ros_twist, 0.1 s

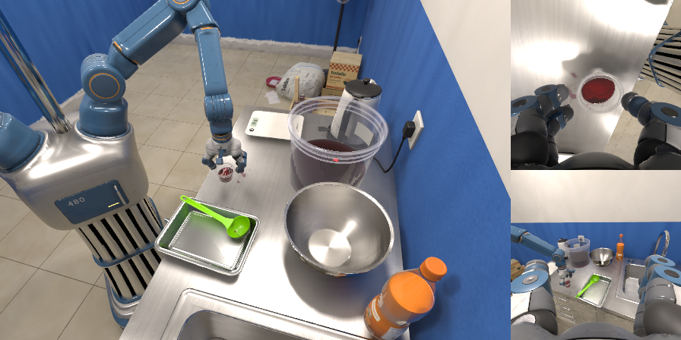R 386 -55 477, 39 92 -7, 91 -40 -12, 115, tips 0 -72 116, 15 70 117, -15 70 117. L 310 417 65, -1 -1 -100, -50 -87 1, 61, tips 0 43 112, 16 -41 114, -16 -41 114. Camera 926 195 701, -62 33 -72, 49 87 -2

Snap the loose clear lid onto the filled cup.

right_twist: {linear: {x: 0.000, y: 0.000, z: 0.000}, angular: {x: 0.00, y: 0.00, z: 0.00}}
right_gripper: {position: 0.115}
right_thumb: {thumb_x: 0.000, thumb_y: 0.000, thumb_z: 0.000}
right_index: {index_x: 0.000, index_y: 0.000, index_z: 0.000}
right_middle: {middle_x: 0.000, middle_y: 0.000, middle_z: 0.000}
left_twist: {linear: {x: 0.001, y: 0.000, z: 0.017}, angular: {x: 0.00, y: 0.00, z: 0.00}}
left_gripper: {position: 0.083}
left_thumb: {thumb_x: 0.000, thumb_y: 0.019, thumb_z: 0.003}
left_index: {index_x: -0.005, index_y: -0.020, index_z: 0.002}
left_middle: {middle_x: 0.001, middle_y: -0.020, middle_z: 0.002}
